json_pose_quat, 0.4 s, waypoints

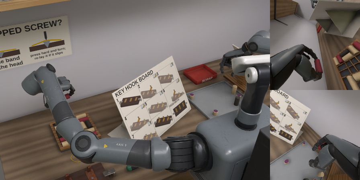R 496 -337 974, -8 11 -99, 94 34 -4, 19, tips 17 22 123, 26 71 125, 6 44 75, -13 40 66. L 676 432 950, 44 -9 -89, -21 96 -19, 29, tips 16 -14 123, 26 -74 125, 6 -44 64, -13 -42 57. Base. Camera -441 627 1793, 72 -35 -60, -43 -90 1
{"right": {"position": [0.496, -0.337, 0.974], "rotation": [0.065, -0.576, -0.815, -0.022], "gripper": 0.019, "thumb": [0.017, 0.022, 0.123], "index": [0.026, 0.071, 0.125], "middle": [0.006, 0.044, 0.075], "ring": [-0.013, 0.040, 0.066]}, "left": {"position": [0.676, 0.432, 0.950], "rotation": [0.219, -0.123, 0.965, -0.072], "gripper": 0.029, "thumb": [0.016, -0.014, 0.123], "index": [0.026, -0.074, 0.125], "middle": [0.006, -0.044, 0.064], "ring": [-0.013, -0.042, 0.057]}, "base": [0.000, 0.000, 0.000]}

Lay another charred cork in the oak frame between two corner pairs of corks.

{"right": {"position": [0.468, -0.411, 0.871], "rotation": [0.002, -0.559, -0.829, 0.001], "gripper": 0.020, "index": [0.025, 0.071, 0.125]}, "left": {"position": [0.689, 0.476, 0.851], "rotation": [0.257, -0.099, 0.961, -0.019], "gripper": 0.014, "thumb": [0.018, -0.026, 0.122], "index": [0.025, -0.064, 0.123], "ring": [-0.013, -0.041, 0.058]}}
